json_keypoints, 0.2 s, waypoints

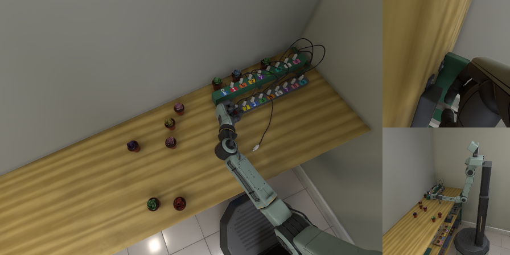R 662 -115 44, 25 -91 -33, 96 27 -2, 3, tips 18 40 128, 24 71 132, 9 54 76, -14 52 68. Base. Camera 347 191 840, 38 -8 -92, -45 -88 -11
{"arm": {"points": [631.9, -5.7, 83.8, 650.9, -118.0, 44.2, 673.4, -111.6, 43.7], "thumb": [18.4, 39.9, 128.5], "index": [23.8, 70.8, 132.5], "middle": [8.5, 53.8, 76.2], "ring": [-13.7, 51.5, 67.8]}, "base": [0.0, 0.0, 0.000]}

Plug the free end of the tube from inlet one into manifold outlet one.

{"arm": {"points": [627.3, 7.3, 94.8, 640.4, -106.3, 54.3, 675.3, -96.3, 53.6], "thumb": [21.4, 30.9, 128.5], "index": [23.0, 80.5, 130.4], "middle": [8.5, 53.8, 83.2], "ring": [-13.7, 48.5, 75.8]}, "base": [0.4, 0.0, 0.000]}
